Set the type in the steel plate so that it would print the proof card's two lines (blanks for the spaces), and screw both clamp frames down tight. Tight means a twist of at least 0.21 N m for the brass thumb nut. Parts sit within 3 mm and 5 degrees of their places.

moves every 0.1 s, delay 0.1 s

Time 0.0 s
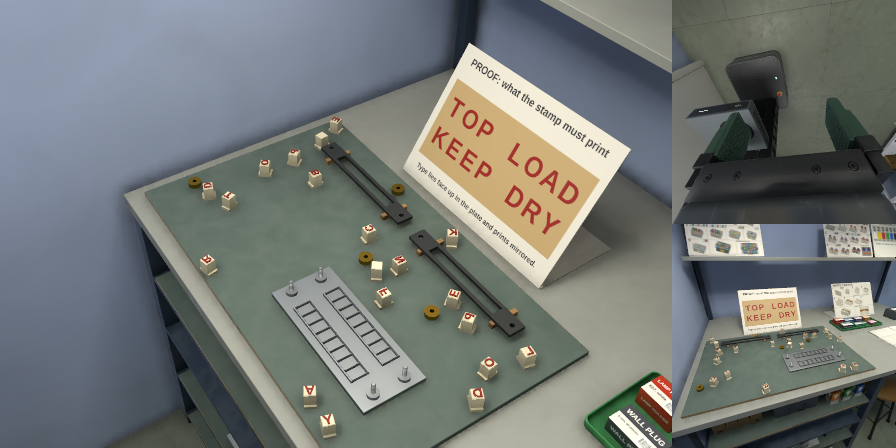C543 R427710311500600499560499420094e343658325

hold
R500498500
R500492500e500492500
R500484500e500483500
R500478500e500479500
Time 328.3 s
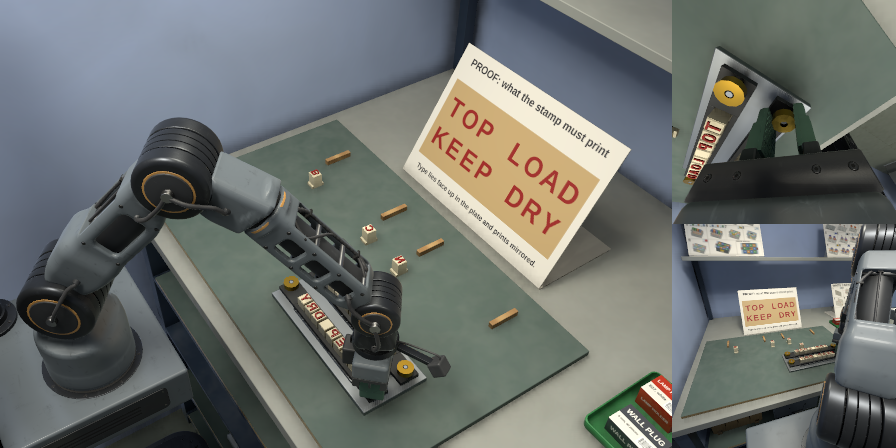C543 R517755428500600500461500408026e454648435

R500499500501551500500
R500499500501551500500
R500499500501551500500
R500499500501551500500
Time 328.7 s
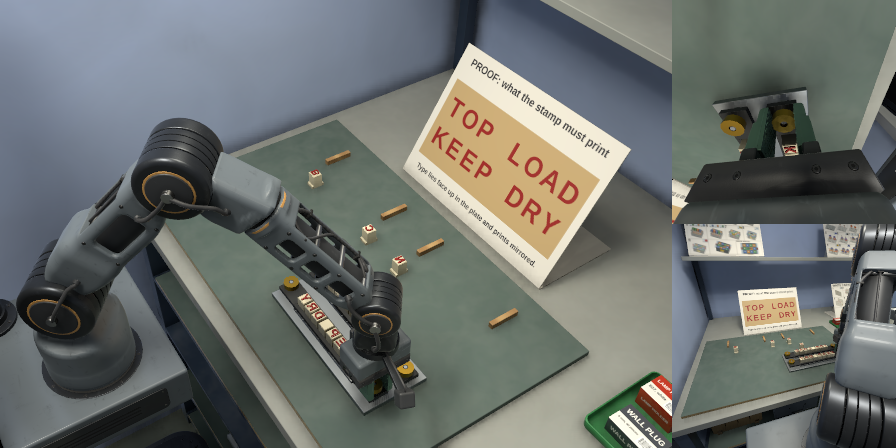C543 R517755428500600500407500463026e454648435

R500499500500552500500
R500499500500552501500
R500499500501551501500
R500499500501551500500
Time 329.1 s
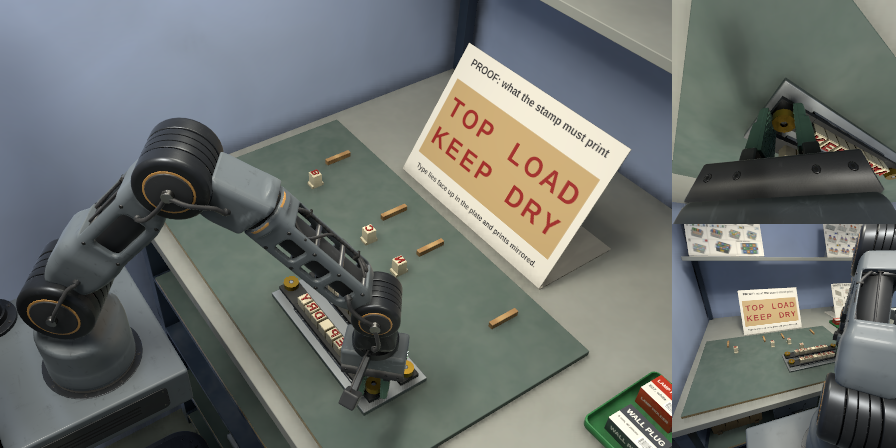C543 R517755428500600500408500540026e454648435

R500499500500551500500
R500499500500551501500
R500499500501551501500
R500499500501540500500
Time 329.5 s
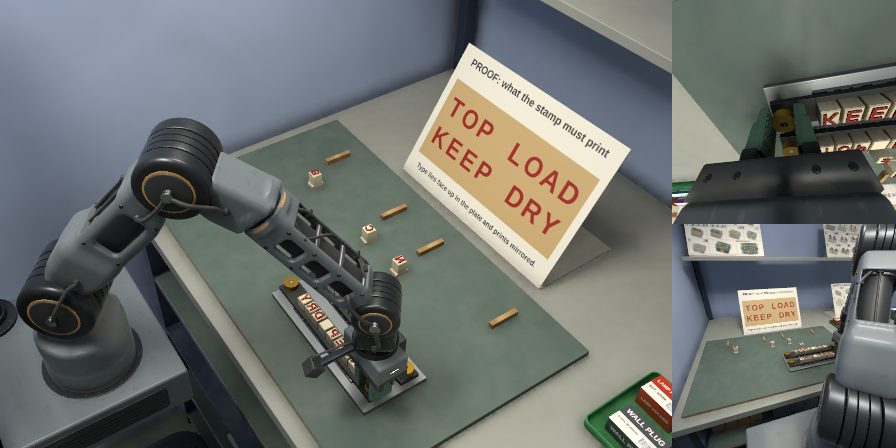C543 R517755428500600500463500593026e454648435

R500499500500519500500
hold
hold
hold
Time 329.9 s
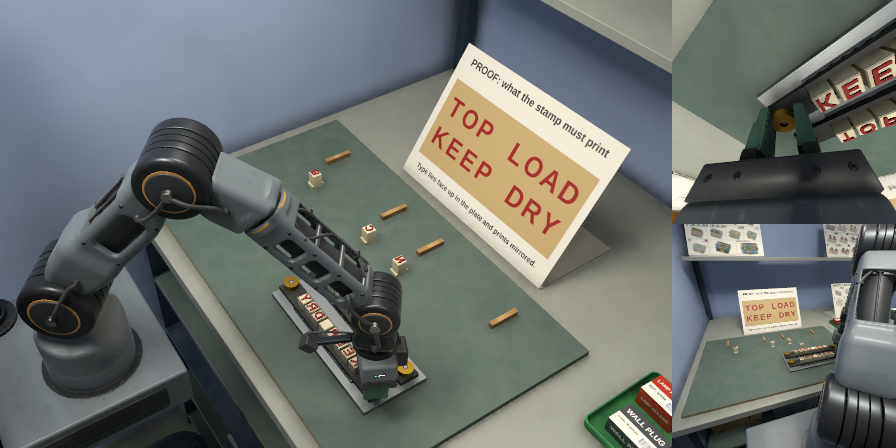C543 R517755428500600500489500599026e454648435

hold
R500498500
hold
hold
R500498500500500500510
R500498500500500500509
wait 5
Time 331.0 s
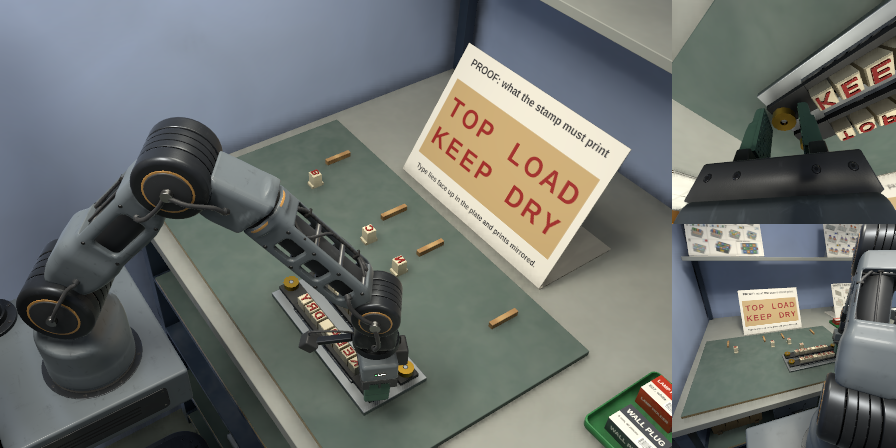C543 R517755428501600500489500599035e454648435

hold
R499500500500488500500
R500500500500467500500
R500501500500454500500
R500501500500450500500
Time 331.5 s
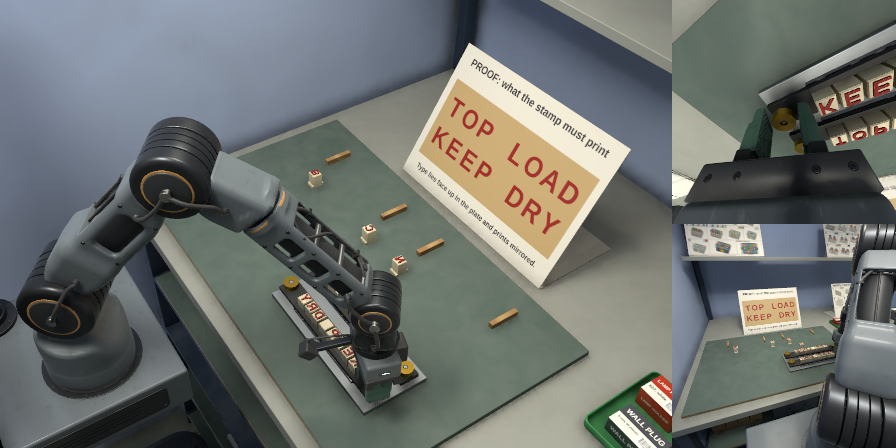C543 R517755428500600500457500590035e454648435

R500500500500449500500
R500500500500449500500
R500501500500449499500
R500500500500448499500
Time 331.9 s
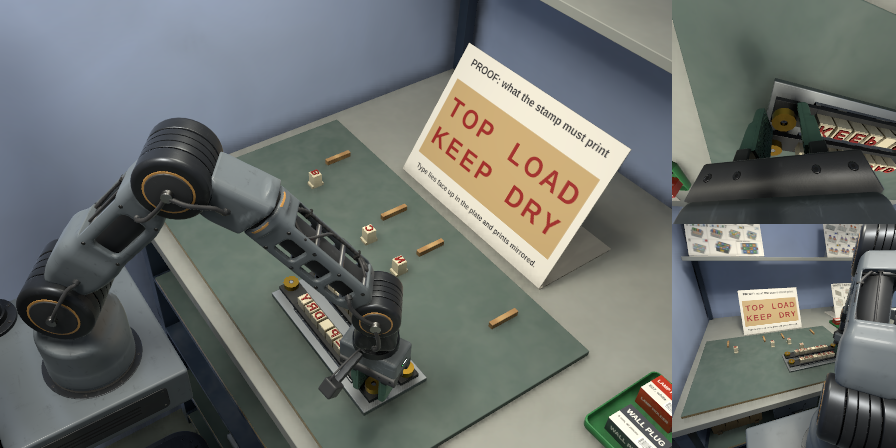C543 R517755428500600500406500534035e454648435

R500500500500449500500
R500500500500449500500
R500500500500449499500
R500500500500449499500
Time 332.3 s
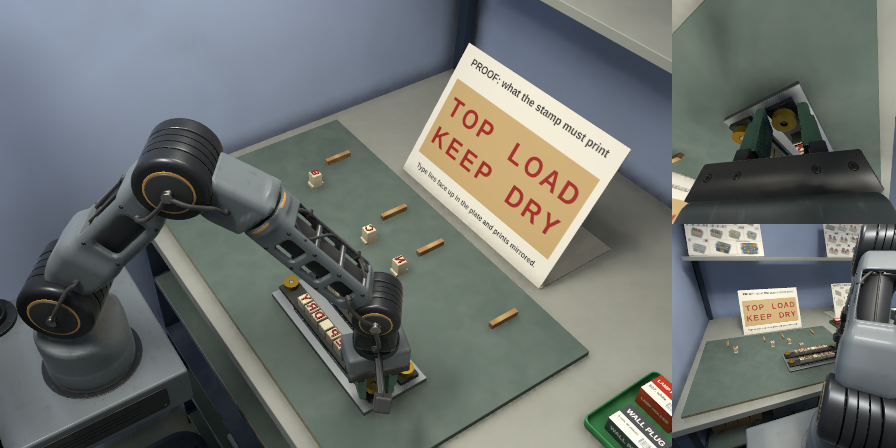C543 R517755428500600500410500457035e454648435

R500500500499449500500
R500500500499449500500
R500500500500448500500
R500500500500449500500
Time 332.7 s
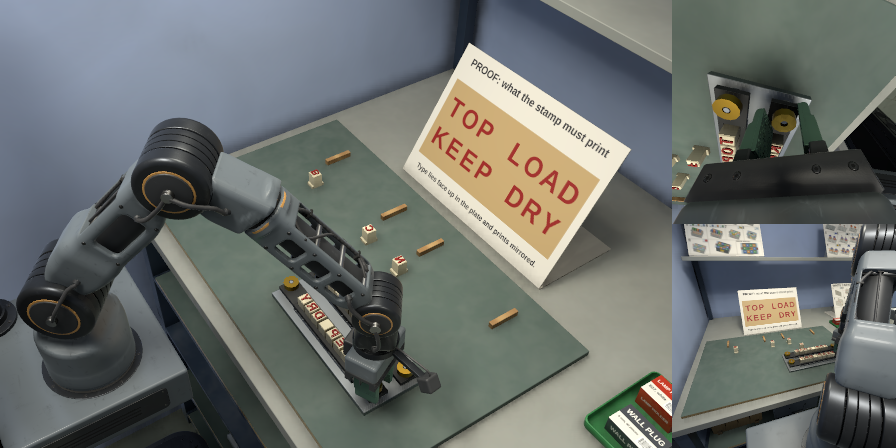C543 R517755428500600500466500406035e454648435

R500500500500449499500
R500500500500449499500
R500499500500449500500
R500500500500448500500
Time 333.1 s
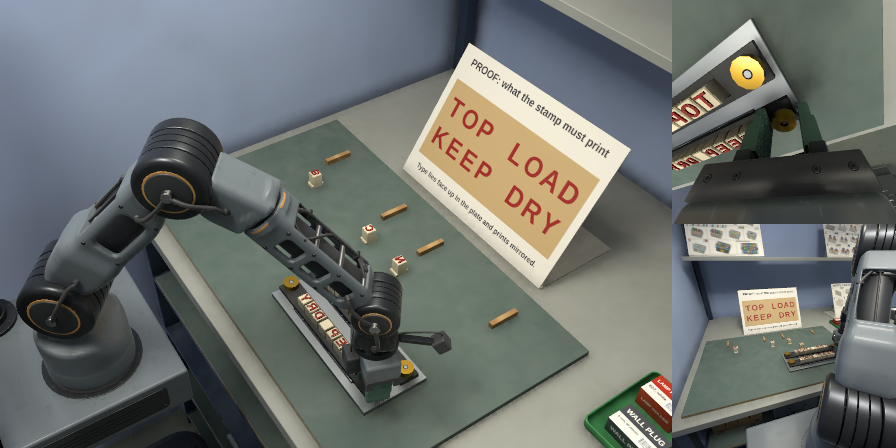C543 R517755428500600500543500410035e454648435

R500500500500449499500
R500500500499449499500
R500500500499449499500
R500500500500449500500
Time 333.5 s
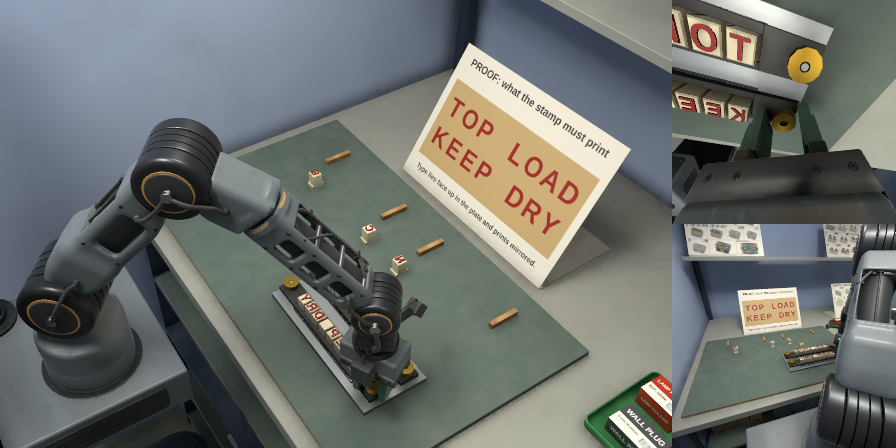C543 R517755428500600500594500466035e454648435

R500500500500449500500
R500500500500449500500
R500500500500449499500
R500500500500449499500
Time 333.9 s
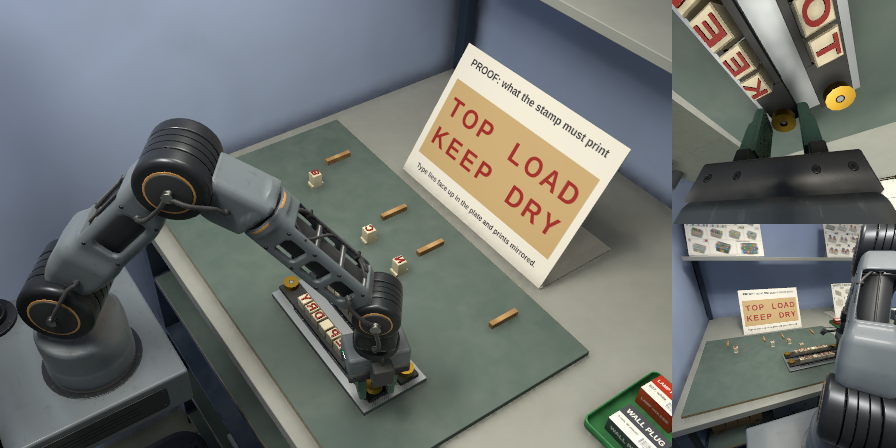C543 R517755428500600500590500543035e454648435

R499500500500460500480
R500500500500481500500
hold
hold
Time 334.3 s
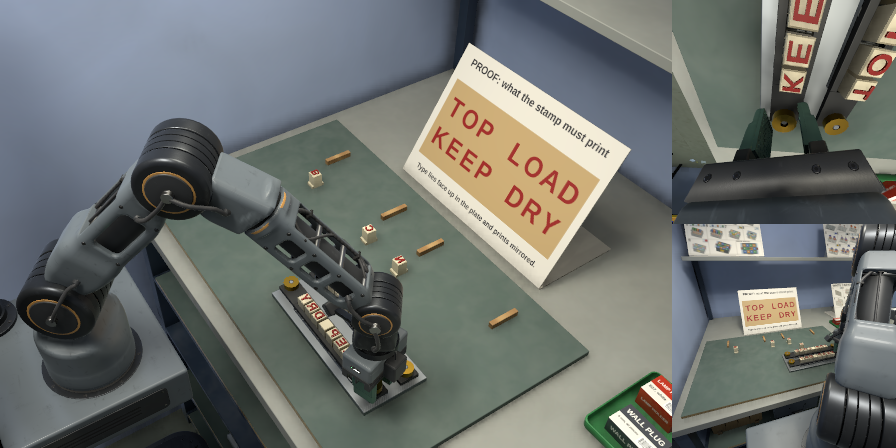C543 R517755428500600501562500579032e454648435

hold
hold
R500500500500512500500
R500500500500533500500
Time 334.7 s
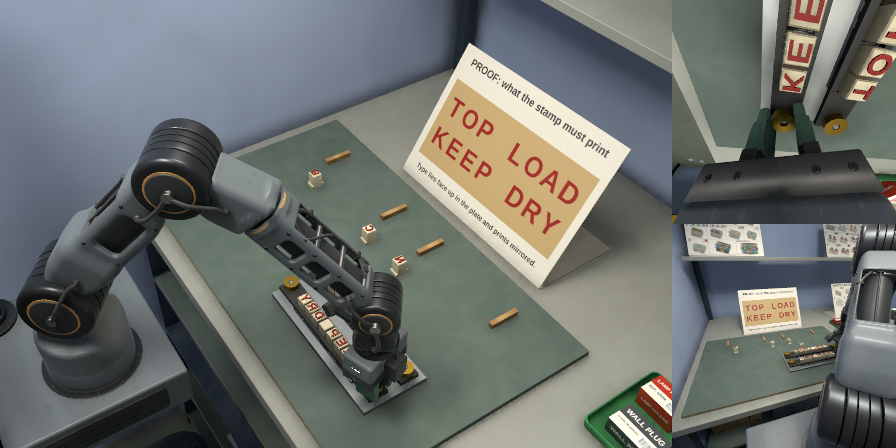C543 R517755428500600501564500577026e454648435

R500500500500547500500
R500500500500550501500
R500499500500551501500
R500499500500551501500
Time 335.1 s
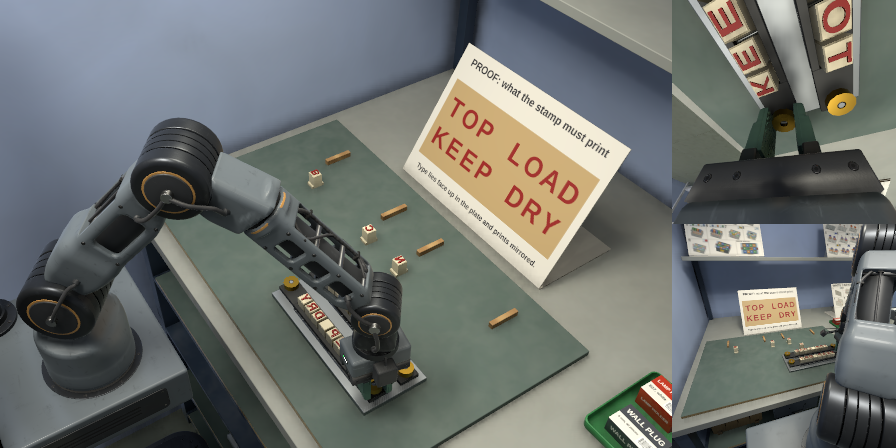C543 R517755428500600500598500518026e454648435

R500499500500551501500
R500499500500551501500
R500499500501551501500
R500499500501552501500
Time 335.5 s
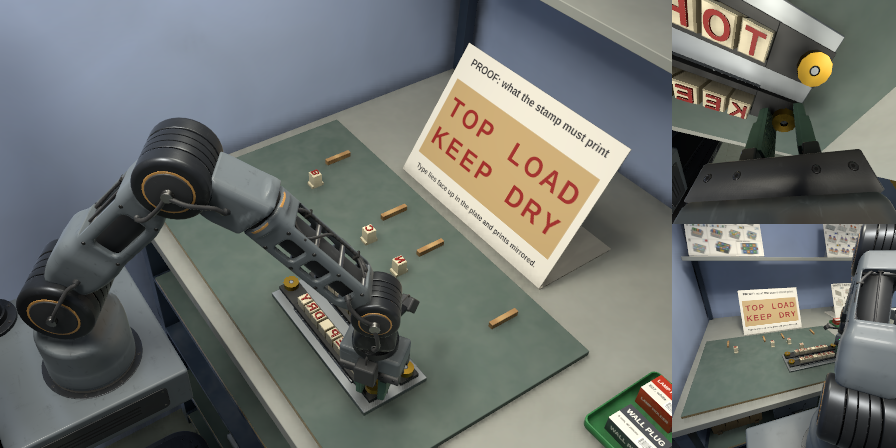C543 R517755428500600500583499444026e454648435

R500499500501552501500
R500499500501551501500
R500499500501551501500
R500499500500551501500
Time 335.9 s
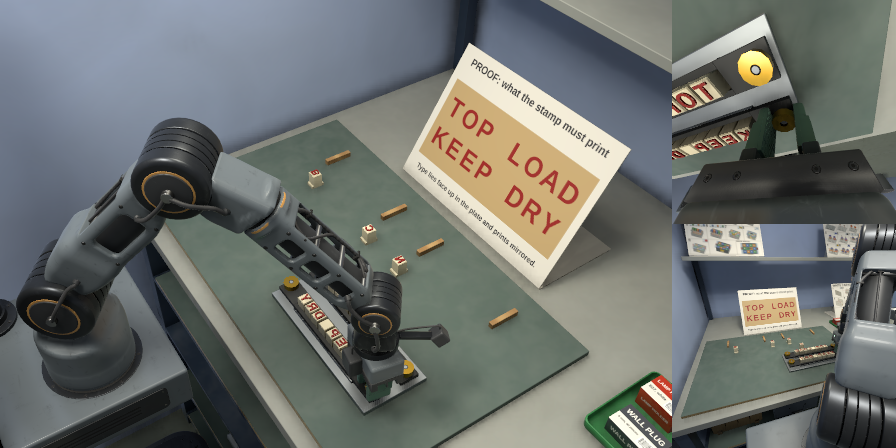C543 R517755428500600500518500402026e454648435

R500499500500551500500
R500499500501551500500
R500499500501552500500
R500499500501552500500
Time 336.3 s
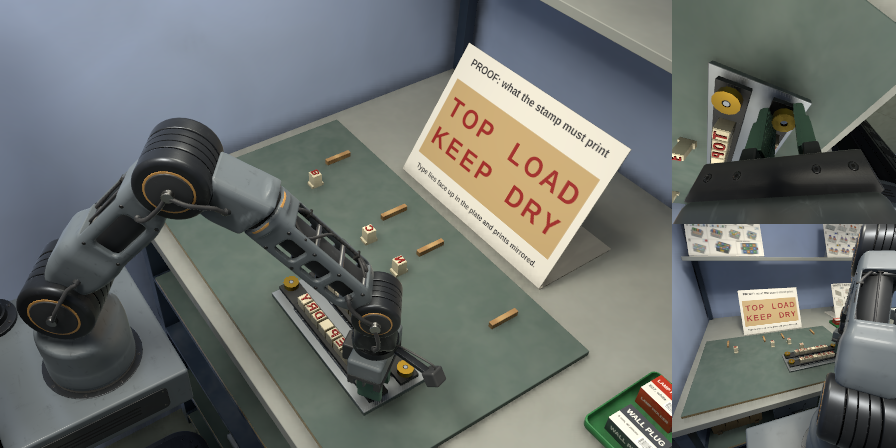C543 R517755428500600500443500418026e454648435

R500499500501551500500
R500499500501551500500
R500499500501551500500
R500499500501551501500
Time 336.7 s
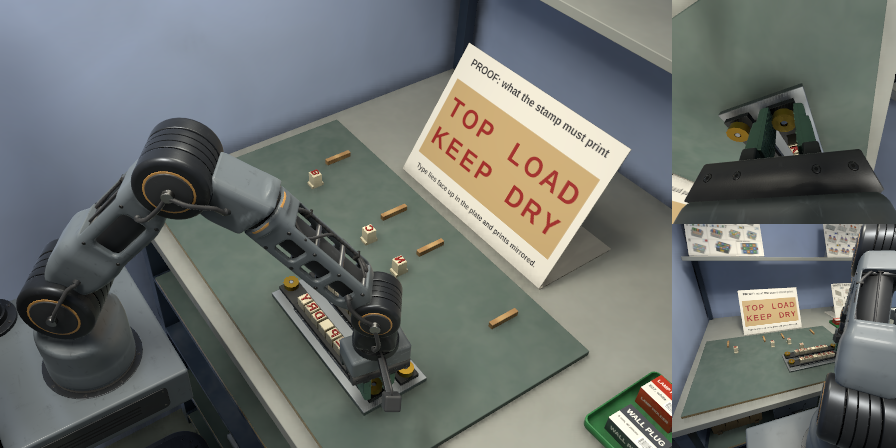C543 R517755428500600500402500482026e454648435

R500499500501552501500
R500499500500551500500
R500499500500551501500
R500499500500552501500
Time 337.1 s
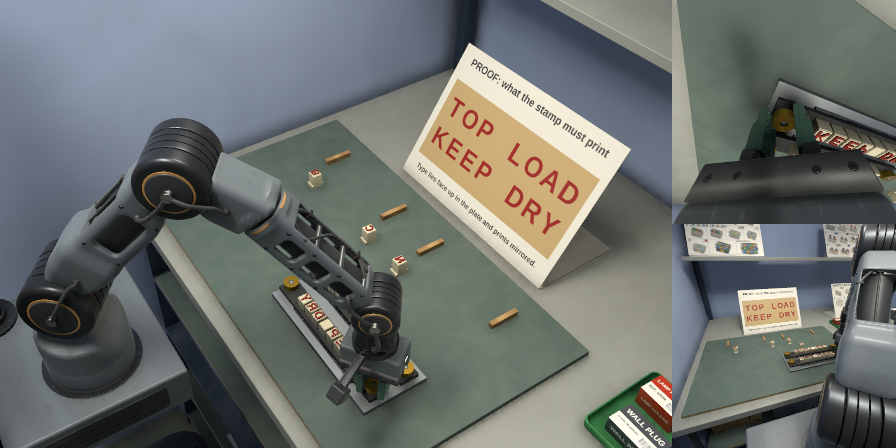C543 R517756428500600500417500556026e454648435

R500499500500551501500
R500499500500551501500
R500499500501539500500
R500499500501519500500
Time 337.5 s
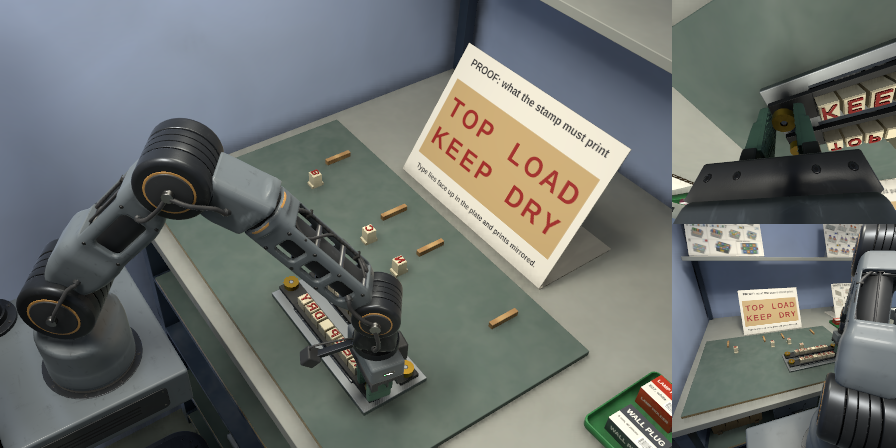C543 R517756428500600500479500598026e454648435

hold
hold
R500499500500500500510
R500499500500500500509
hold
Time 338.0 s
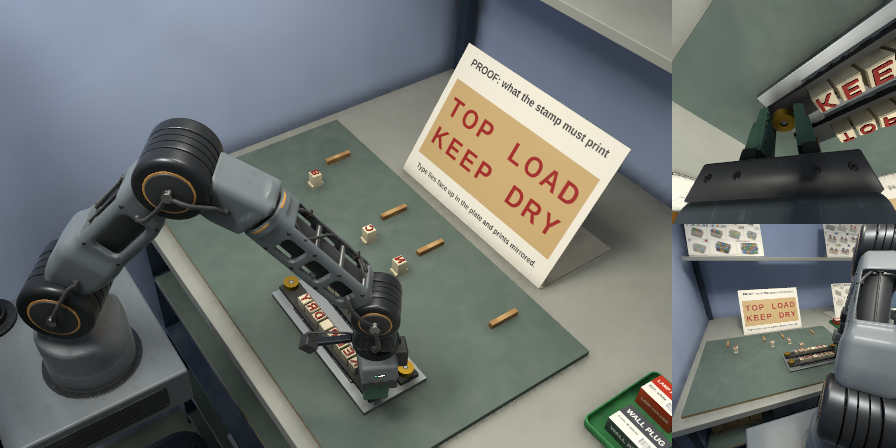C543 R517756428500600500489500599026e454648435

hold
hold
hold
R499500500500496500500
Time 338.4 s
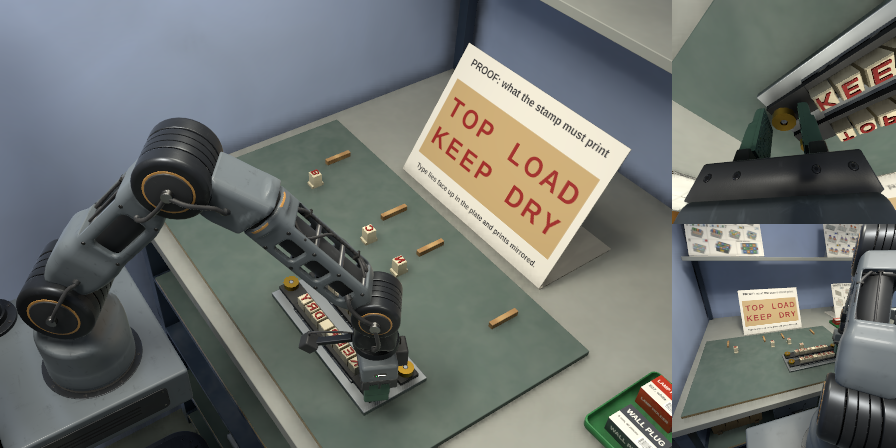C543 R517755428500600500489500599035e454648435

R499500500500478500500
R500500500500459500500
R501500500500451500500
R500501500500449500500
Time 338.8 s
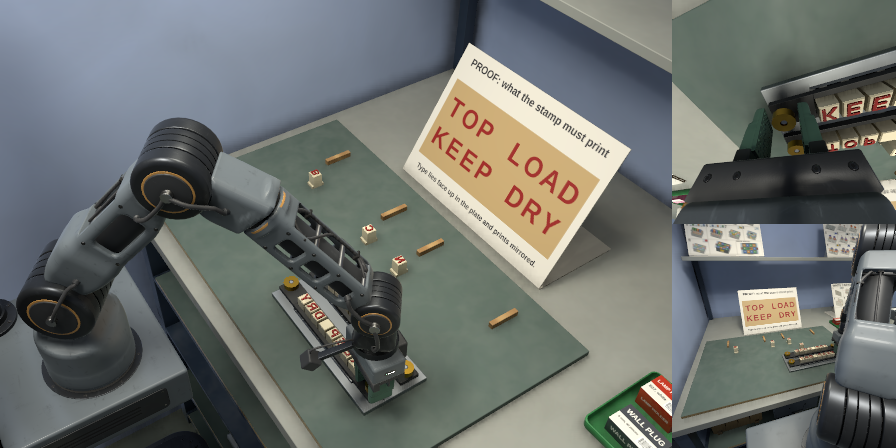C543 R517755428500600500441500581035e454648435

R500501500500448499500
R500500500500449499500
R500500500500449500500
R500500500499449500500
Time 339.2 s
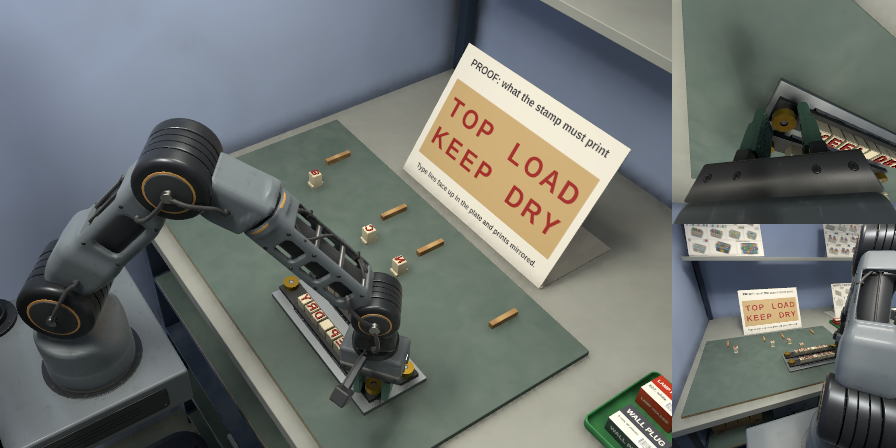C543 R517756428500600500401500515035e454648435

R500500500500449499500
R500500500500449499500
R500500500500449500500
R500500500499449500500
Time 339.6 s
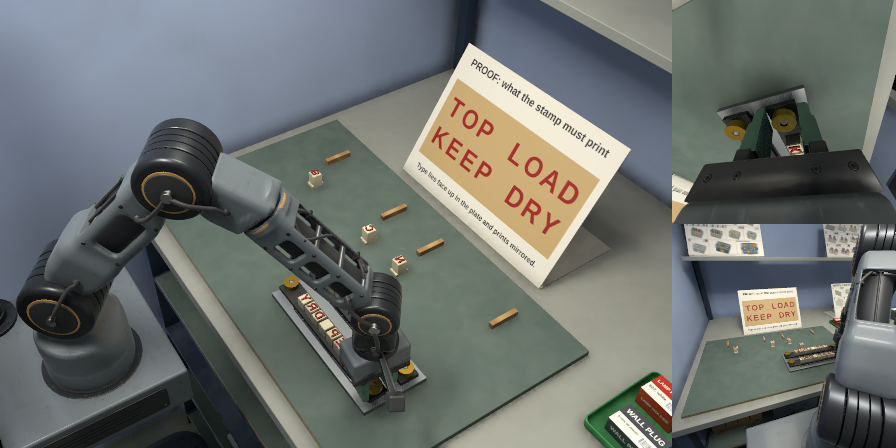C543 R517756428500600500420500441035e454648435

R500500500500449500500
R500500500500449500500
R500500500500448499500
R500500500500448499500
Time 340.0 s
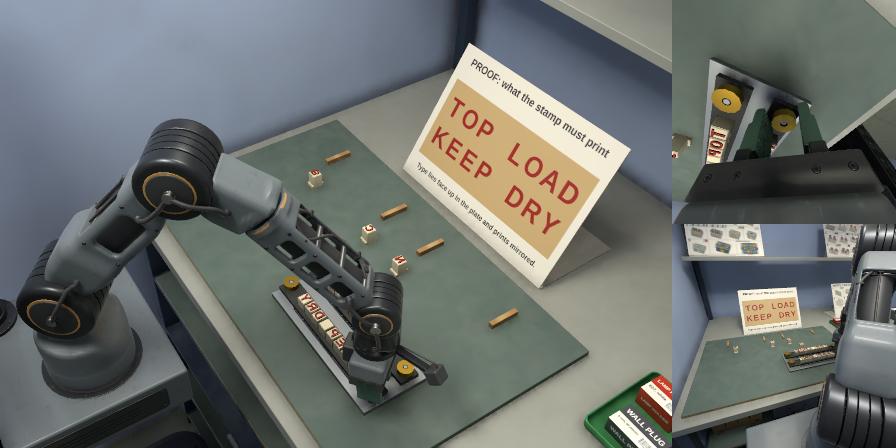C543 R517756428500600500486500401035e454648435

R500499500500449500500
R500500500499449500500
R500500500499449499500
R500500500500449499500
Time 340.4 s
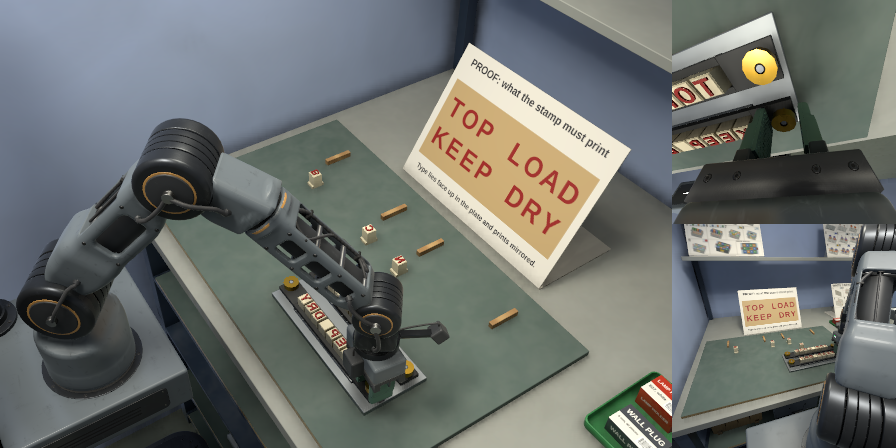C543 R517756428500600500560500420035e454648435

R500500500500449500500
R500500500500449500500
R500500500500449500500
R500500500500449499500
